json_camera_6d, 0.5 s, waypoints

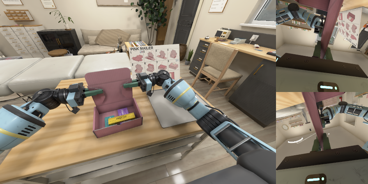R -64 -36 466, -95 20 -24, 31 61 -72, 8. L -182 -9 439, 95 -19 23, -30 -63 72, 10. Base. Head -14 41. Camera 456, 0 -76 -65
{"right": {"position": [-0.064, -0.036, 0.466], "rotation": [-0.008, 0.765, 0.644, 0.314, 0.614, -0.725], "gripper": 0.008}, "left": {"position": [-0.182, -0.009, 0.439], "rotation": [-0.011, 0.753, 0.658, -0.299, -0.630, 0.717], "gripper": 0.010}, "base": [0.000, 0.000, 0.000], "head": [-0.244, 0.708]}

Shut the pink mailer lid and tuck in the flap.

{"right": {"position": [-0.065, -0.039, 0.460], "rotation": [-0.008, 0.769, 0.639, 0.317, 0.608, -0.728], "gripper": 0.034}, "left": {"position": [-0.180, -0.010, 0.440], "rotation": [-0.013, 0.751, 0.660, -0.321, -0.629, 0.708], "gripper": 0.000}, "base": [0.000, 0.000, 0.000], "head": [-0.242, 0.707]}
